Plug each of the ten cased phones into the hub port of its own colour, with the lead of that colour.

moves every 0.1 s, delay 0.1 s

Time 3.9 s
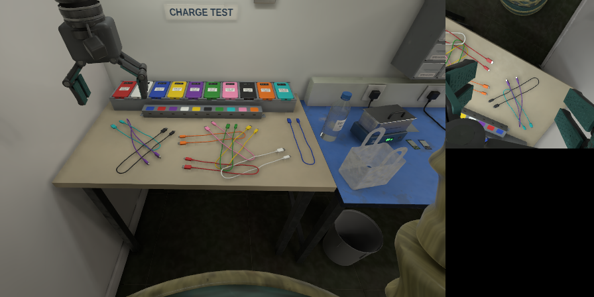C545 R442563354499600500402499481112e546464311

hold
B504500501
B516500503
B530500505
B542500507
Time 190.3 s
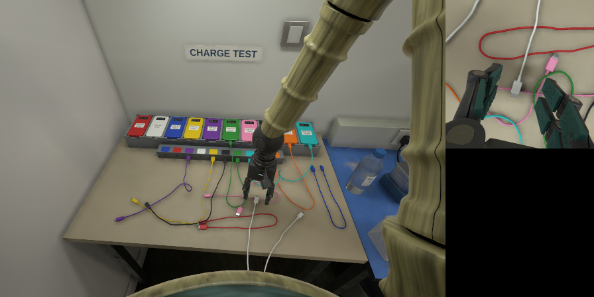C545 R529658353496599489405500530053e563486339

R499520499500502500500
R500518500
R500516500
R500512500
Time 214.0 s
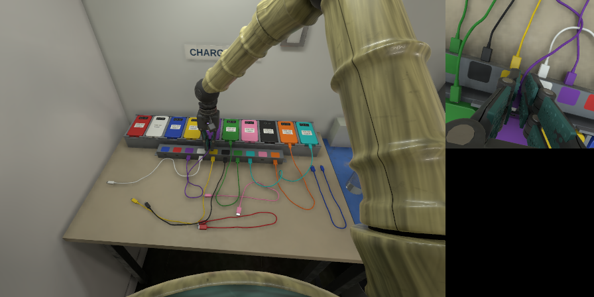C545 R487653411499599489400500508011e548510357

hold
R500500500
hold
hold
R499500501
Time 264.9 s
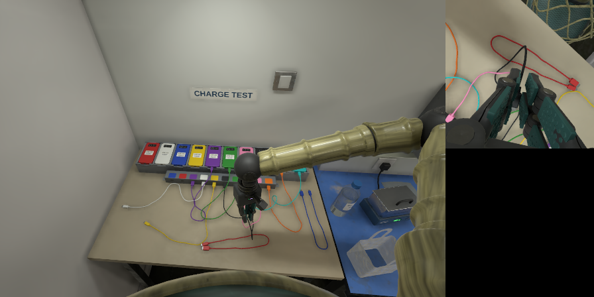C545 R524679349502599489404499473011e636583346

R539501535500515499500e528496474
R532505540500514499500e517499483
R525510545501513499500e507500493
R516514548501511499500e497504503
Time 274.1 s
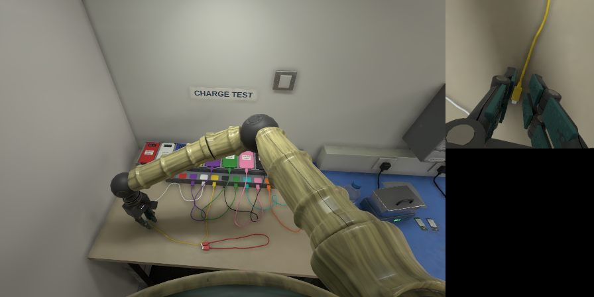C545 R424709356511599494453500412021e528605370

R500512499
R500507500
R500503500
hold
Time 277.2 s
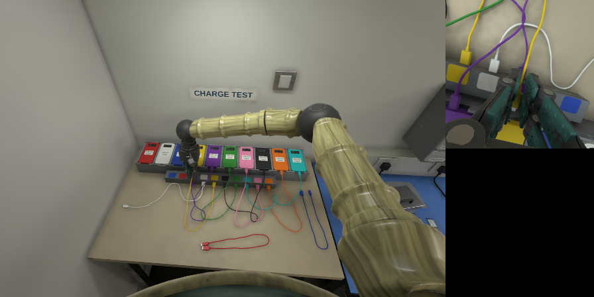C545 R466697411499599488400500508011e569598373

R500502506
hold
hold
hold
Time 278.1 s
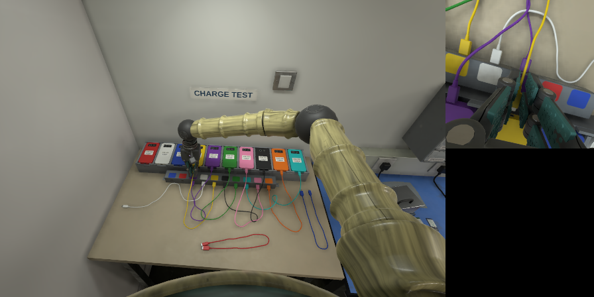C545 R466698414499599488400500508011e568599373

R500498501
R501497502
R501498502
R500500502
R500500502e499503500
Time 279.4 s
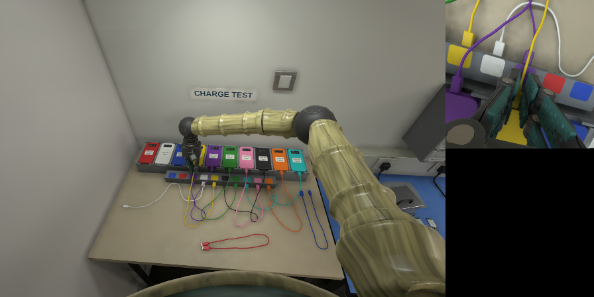C545 R467698417499599488400500508011e567599373

R500500503
R500500504
R500500505
hold
R500500503
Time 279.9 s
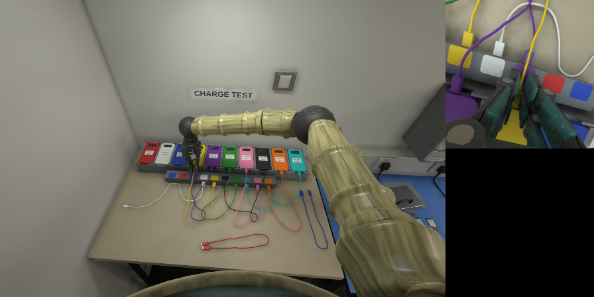C545 R466698417499599487400500508011e567599374

R500500501501500500515
hold
hold
hold
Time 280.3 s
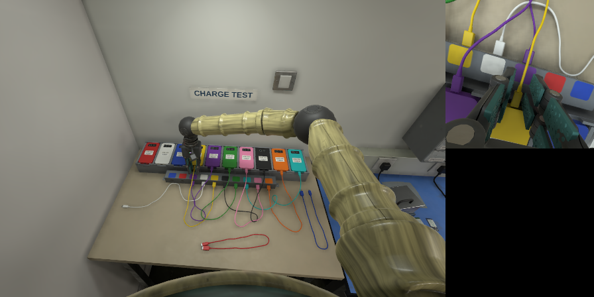C545 R467698417499599488400500508024e567599373

hold
hold
R499490499
R497481498e503492501
R486474493500498500500e496488502
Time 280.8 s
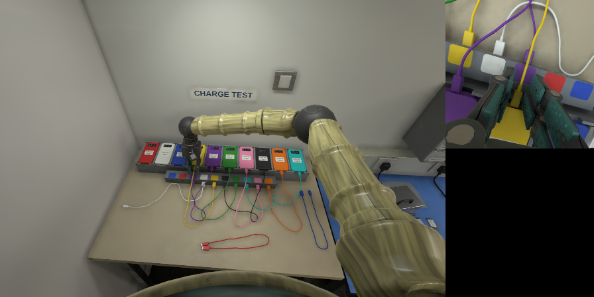C545 R466695417499599488400500508025e568597373

R475475485500495500534e487488503
R462486479500487500500e473495503
R455501475500479500500e461503502
R453508473500473500500e457506500
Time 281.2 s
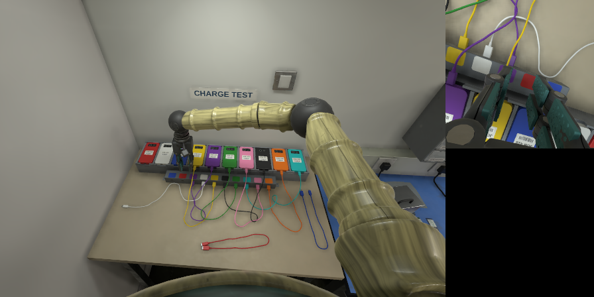C545 R456687412500599488400499498042e562594374

R454508473500469500500e456507498
R454508473500465500500e454507496
R453507473500464500500e450505495
R452507473500464500500e450503493
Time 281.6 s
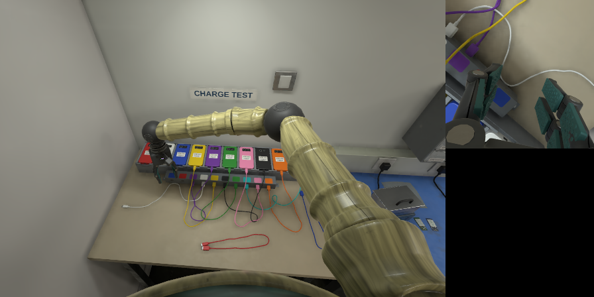C545 R436691400505599489411500454060e542597374

R453507474500464500500e453506490
R454507474500465500500e453506488
R455509474500467500500e453506486
R456512475500472500500e455508484
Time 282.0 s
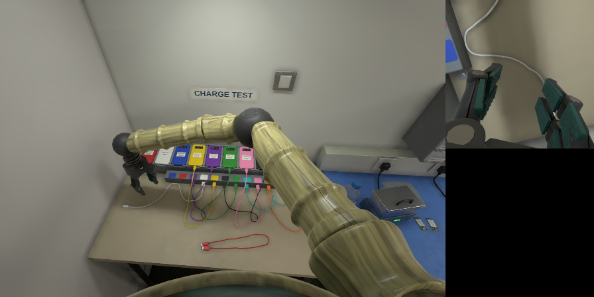C545 R413694387511599494454500411060e515600368

R459514477500478501500e460511483
R469512482501485501500e470510486
R480509488501492500500
R491505494
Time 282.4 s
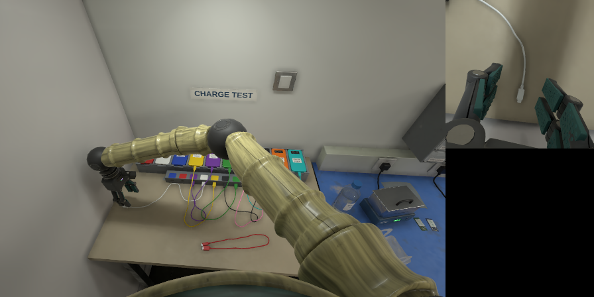C545 R397700379512599498482500402060e501604362

hold
R501499501500500501500
hold
R500501500500500500461
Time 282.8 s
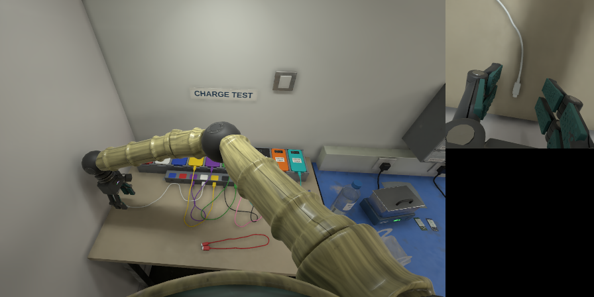C545 R396701378512599498483500401060e501604361

R499506500500499500500
R499513500500497500500
R500518500500496500500
R500520500500496500500
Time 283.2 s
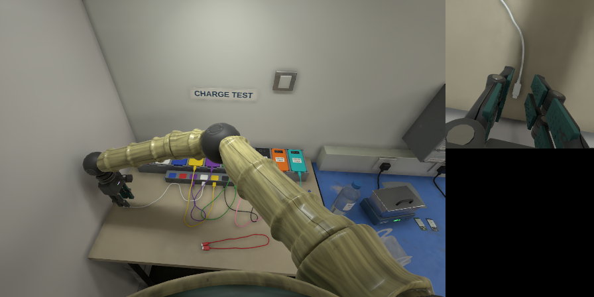C545 R396705378512599498486500401021e499607360

R500518500500497500500e497514495
R500516500
R500511500
R500507499
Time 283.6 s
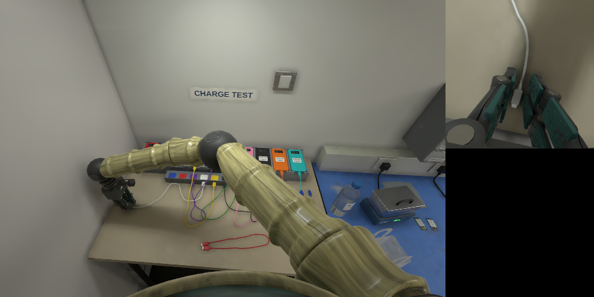C545 R396712378512599498490499401021e498611358

hold
R500501500
hold
R500501500500500500490
R500501500500500500490
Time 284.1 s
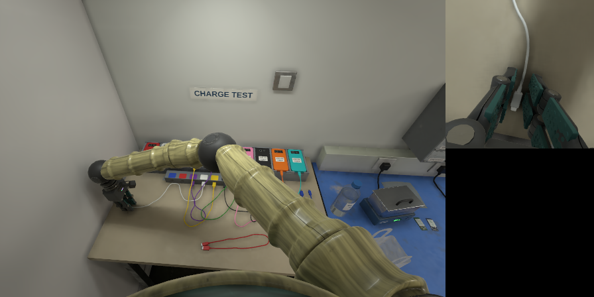C545 R396714378512599498490500401021e498611358

R500501500500500500490
R500500500500500500488
hold
hold
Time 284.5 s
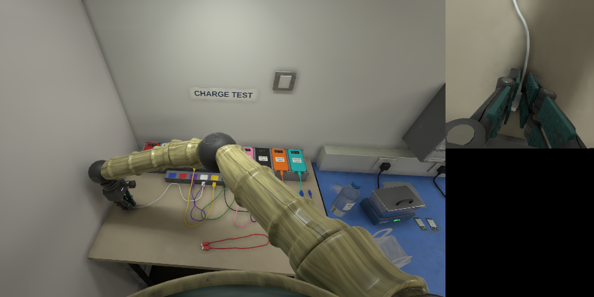C545 R396714378512599498490500401011e498611358

hold
hold
R500491497
R501480492
R502471482e510481510
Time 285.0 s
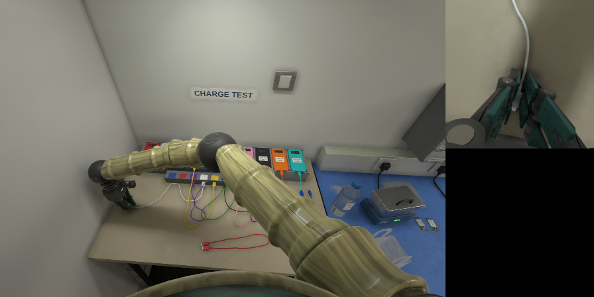C545 R396712377512599498490500401011e498610358

R502467470e511482510
R500470459e507483507
R499474452499501500500e501486504
R498480448499507499500e498490501
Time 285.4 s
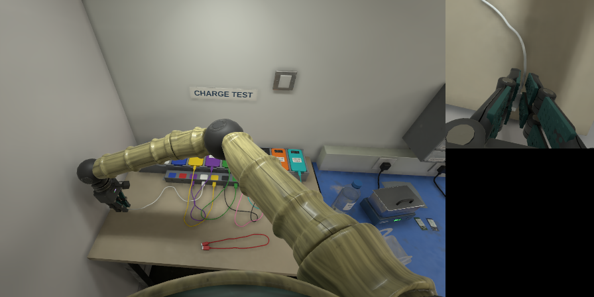C545 R396699365511599499490500401011e502602362

R498483447500515500500e497495500
R501485446500523500500e498499500
R505486452499528500500e503498502
R513489486499532500500e516499507
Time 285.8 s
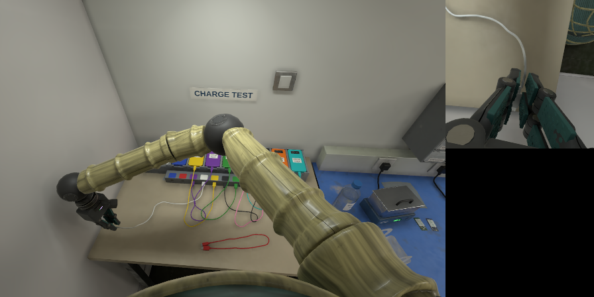C545 R396691343511599497470501405011e502599363

R521494523499535500500e530501512
R523499546498537500500e537503513
R519503552499538500500e532505510
R516503552500537500500e528505508
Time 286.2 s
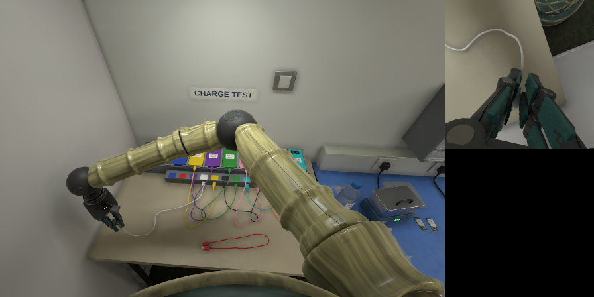C545 R404688350507599490422499437011e516599368

R516504552501535500500e527503507
R517503552501533500500e524502506
R518503553501530500500e522504504
R518504553501525500500e518504503
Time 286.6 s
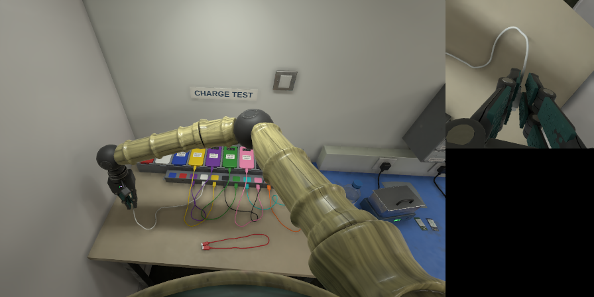C545 R411689370502599488402500479011e525600370

R516504552501519500500e514503502
R516505552501510500500e509504501
R516506552e503503500
R515508550e498503499
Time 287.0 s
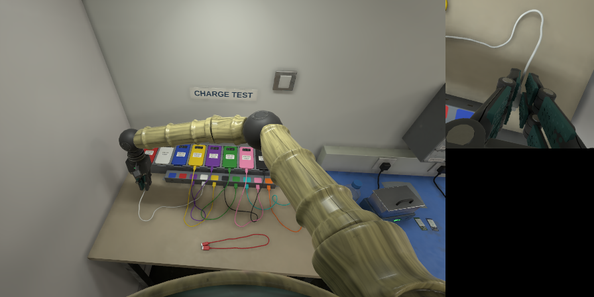C545 R418692393499599488400500508011e530602371

R512510546e492505498
R508511535e491507497
R504511522e491508497
R501507512
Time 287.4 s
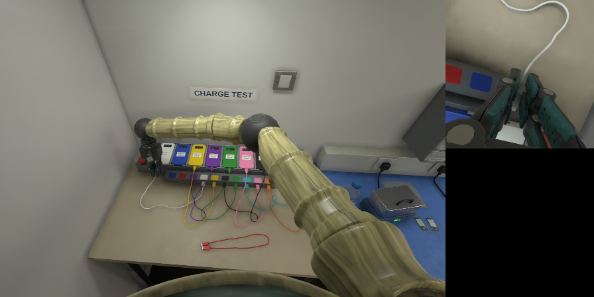C545 R424697414499599487400500508011e527606370

R500502507
hold
hold
hold
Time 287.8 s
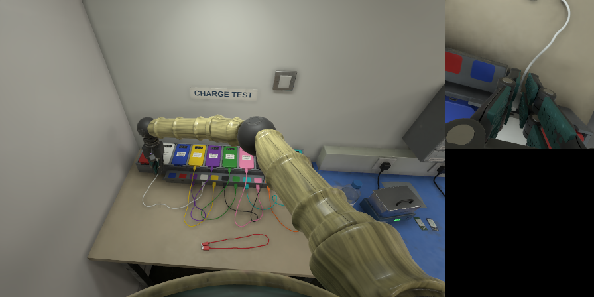C545 R424698417499599488400500508011e526606369

R500499502
R501499504
R501499504
R501500503
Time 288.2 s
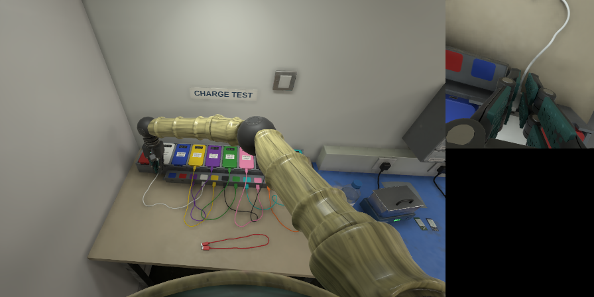C545 R425698418499599488400500508011e526606369

R500500504
R500500505
R500500505
R500500504
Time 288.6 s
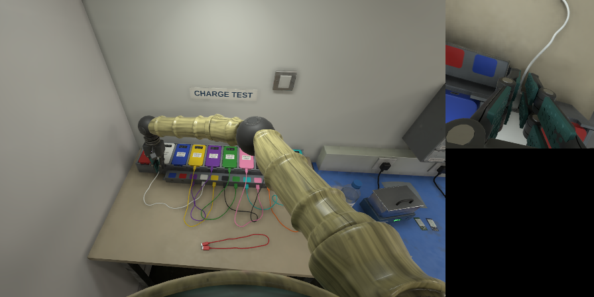C545 R425698420499599488400500508011e525606369

R500500503
hold
hold
R500500503
R500500504
